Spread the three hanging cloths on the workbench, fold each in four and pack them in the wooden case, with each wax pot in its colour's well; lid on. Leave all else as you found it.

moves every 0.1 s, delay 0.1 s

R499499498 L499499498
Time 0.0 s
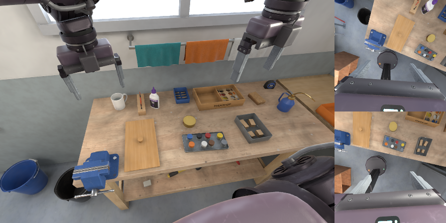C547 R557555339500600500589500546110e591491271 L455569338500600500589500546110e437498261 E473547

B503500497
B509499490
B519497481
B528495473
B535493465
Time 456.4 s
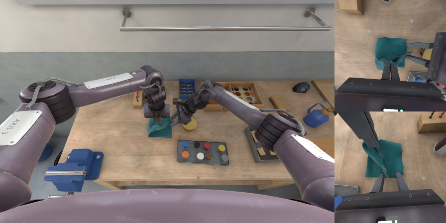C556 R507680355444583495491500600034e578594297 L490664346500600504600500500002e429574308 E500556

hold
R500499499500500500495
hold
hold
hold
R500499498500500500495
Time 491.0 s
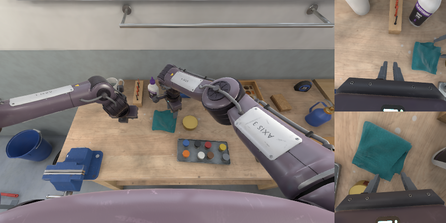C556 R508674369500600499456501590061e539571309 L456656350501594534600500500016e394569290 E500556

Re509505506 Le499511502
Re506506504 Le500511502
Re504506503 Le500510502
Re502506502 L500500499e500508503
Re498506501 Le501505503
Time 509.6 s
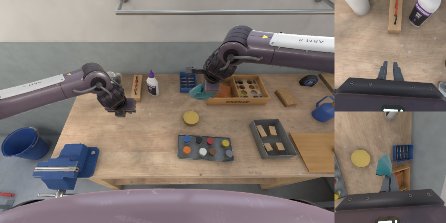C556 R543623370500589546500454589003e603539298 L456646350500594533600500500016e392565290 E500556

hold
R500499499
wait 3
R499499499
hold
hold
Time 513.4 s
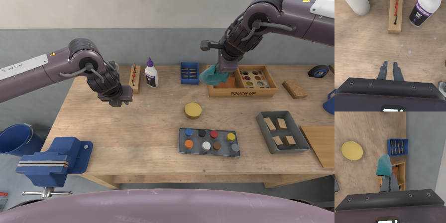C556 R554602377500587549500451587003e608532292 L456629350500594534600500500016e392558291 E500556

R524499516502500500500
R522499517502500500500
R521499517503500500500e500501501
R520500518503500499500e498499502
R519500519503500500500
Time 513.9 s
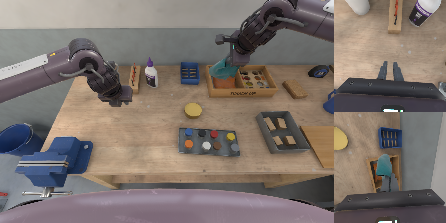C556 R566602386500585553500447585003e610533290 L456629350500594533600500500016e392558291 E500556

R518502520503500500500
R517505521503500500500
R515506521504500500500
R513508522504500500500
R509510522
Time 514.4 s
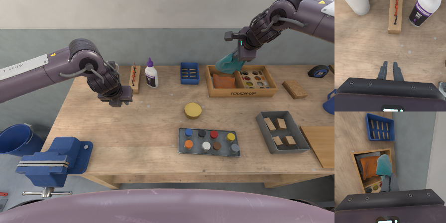C556 R576605399500582557500443582003e608536293 L456629350500594533600500500016e392558291 E500556

R505512521502500500500
R502511516
R501509510
R500504504 L500499498
hold
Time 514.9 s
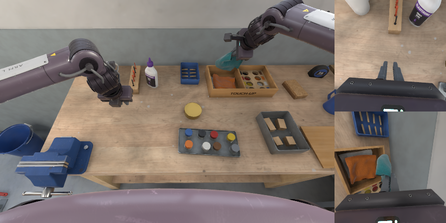C556 R578611408500581559500441581003e604540297 L456629350500594533600500500016e392558291 E500556

hold
hold
R500499499
hold
hold
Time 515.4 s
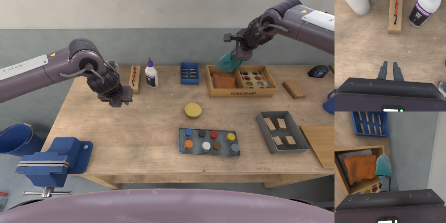C556 R578611408500581559500441581003e604540298 L456629350500594534600500500016e392558291 E500556

hold
hold
hold
hold
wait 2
R500500502
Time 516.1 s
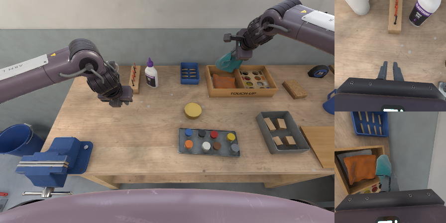C556 R578611409500581559500441581003e604540298 L456629350500594533600500500016e392558291 E500556

R500503505
R499507507
R500510508501500499500
R500512505
R500514501
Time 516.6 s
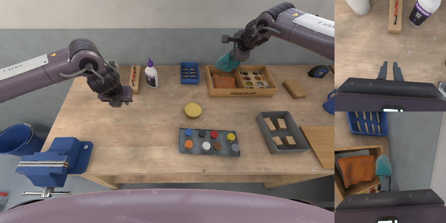C556 R578616412500580559500441580003e600542300 L456629350500594533600500500016e392558291 E500556

R500515497
R500514495
R500514491499500500500
R500511488498500500500e500503500
R500510486498500500500e501499499
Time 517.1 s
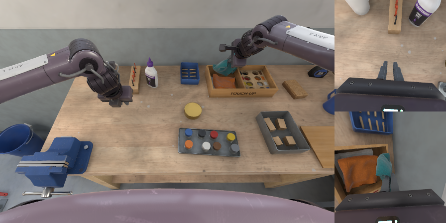C556 R578624410500581558500442581003e601545300 L456629350500594533600500500016e392558291 E500556

R500509486498500500500e502501498
R500509485498500500500
R500511485498500500500
R500510486498500500500
R499510486497500500500
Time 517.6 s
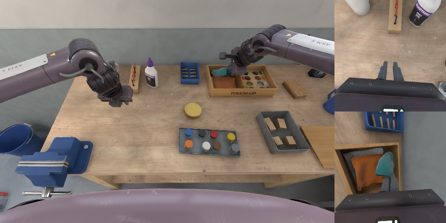C556 R578630402500583555500445583003e605546298 L456629350500594533600500500016e392558291 E500556

R499510486497500500500
R499510486498500500500
R500510486498500500500
R500511486497500500500
R500511486497500500500
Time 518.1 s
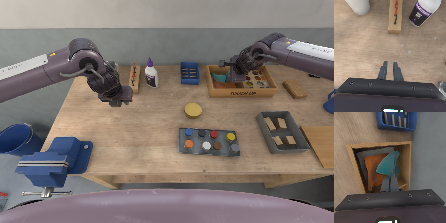C556 R578636395500586551500449586003e607548296 L456629350500594533600500500016e392558291 E500556

R500510485497500500500
R500510485496500500500
R499510486496500500500
R499508488497500500500
R500505491497500500500
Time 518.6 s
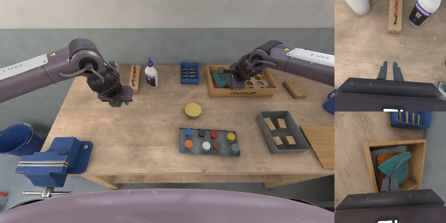C556 R578642388500589545500455589003e608549295 L456629350500594533600500500016e392558291 E500556

R500502495
hold
hold
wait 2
R500501500493500500513
R500504501486500500500
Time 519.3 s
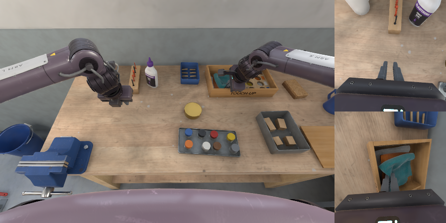C556 R578643387500591542500458591003e606549297 L456629350500594534600500500016e392558291 E500556

R499505501483500500500
R499505499483500500500
R499504497485500500500
R501505495486500500500
R503507494487501500500e440517520
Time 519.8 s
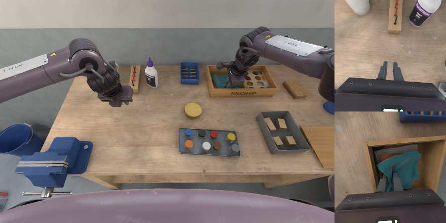C556 R579646388500599513500487599016e585552309 L456629350500594533600500500016e392558291 E500556

R500502497491500500500e439523515
R497494502
hold
hold
R502499495
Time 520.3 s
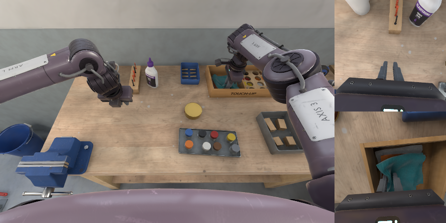C556 R578647388500600502499498600016e570558313 L456629350500594533600500500016e392558291 E500556

hold
hold
R500501496500500500530
R501502496500501500500
R501502499
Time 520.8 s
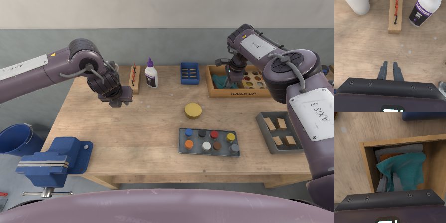C556 R578647388500600502500498600016e569559313 L456629350500594533600500500016e392558291 E500556

R499500503
R496499503
R497499500e498500500
hold
hold
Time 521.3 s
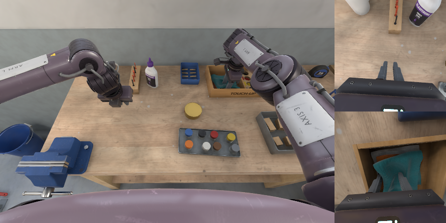C556 R578648391500600502500498600046e566560313 L456629350500594533600500500016e392558291 E500556

hold
hold
hold
hold
R500499495
R500499494
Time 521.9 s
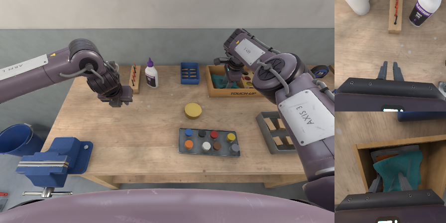C556 R578648391500600502500498600046e566560313 L456629350500594533600500500016e392558291 E500556

hold
hold
hold
R499495496500499499497
R499492497
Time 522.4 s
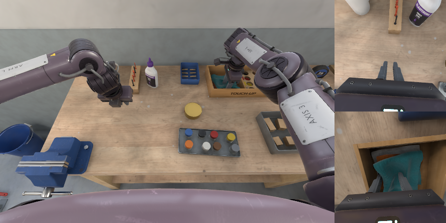C556 R578647390500600502500498600046e566559313 L456629350500594533600500500016e392558291 E500556

R499487497
R499483496
R500478495
R500476494
R500477493502500501500
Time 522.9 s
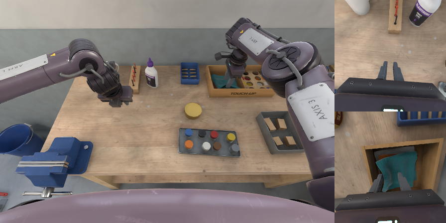C556 R577638391501600502500498600043e568552313 L456629350500594533600500500016e392558291 E500556

R499478490504501500500
R497478484506502500500
R493478480507503500500
R490479477507505500500
R485483470507507499500
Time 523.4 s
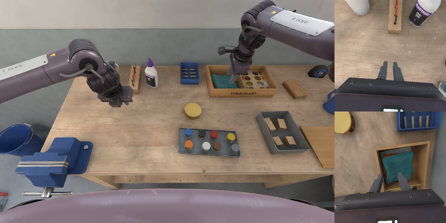C556 R574626383501599513505486599043e594539304 L456629350500594534600500500016e391558291 E500556

R480488463507509499500
R478492459506510501500
R479495458505511502500
R481498460502511506500
R481500463499511511500
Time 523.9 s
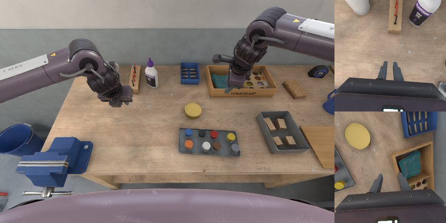C556 R564622363502597524525477594043e610539292 L456629350500594533600500500016e392558291 E500556

R482502466498511513500
R483502467498511513500
R483502468498510513500
R483502469498510513500
R483503468497511513500
